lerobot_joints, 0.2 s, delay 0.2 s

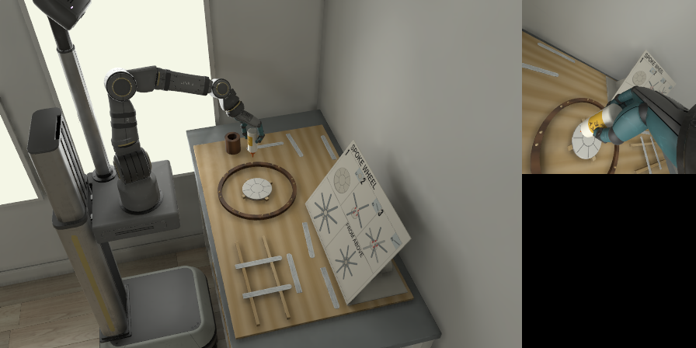R joints 77 -19 86 113 -10 42 54, 470 63 200, 0 0 -100, 83 -55 0, 28, tips 13 18 104, 18 59 106, 3 58 105. Torso joints 520. Base. Camera 199 -1287 1330, 16 71 -69, 97 -23 -2
{"j1.pos": 76.8, "j2.pos": -19.5, "j3.pos": 86.3, "j4.pos": 113.4, "j5.pos": -10.4, "j6.pos": 42.1, "j7.pos": 53.6, "grip.pos": 35, "thumb_x.pos": 12.7, "thumb_y.pos": 18.2, "thumb_z.pos": 104.4, "index_x.pos": 17.7, "index_y.pos": 59.3, "index_z.pos": 105.8, "middle_x.pos": 3.3, "middle_y.pos": 58.4, "middle_z.pos": 104.8, "t1.pos": 520.1, "forward.pos": 0.0, "left.pos": 0.0, "turn_left.pos": 0.0}

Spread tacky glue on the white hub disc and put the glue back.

{"j1.pos": 107.5, "j2.pos": -25.0, "j3.pos": 102.6, "j4.pos": 111.9, "j5.pos": -5.3, "j6.pos": 36.8, "j7.pos": 53.1, "grip.pos": 16, "thumb_x.pos": 13.7, "thumb_y.pos": 28.2, "thumb_z.pos": 102.5, "index_x.pos": 17.2, "index_y.pos": 51.4, "index_z.pos": 104.2, "middle_x.pos": 3.4, "middle_y.pos": 55.6, "middle_z.pos": 104.0, "t1.pos": 520.1, "forward.pos": 0.0, "left.pos": 0.0, "turn_left.pos": 0.0}
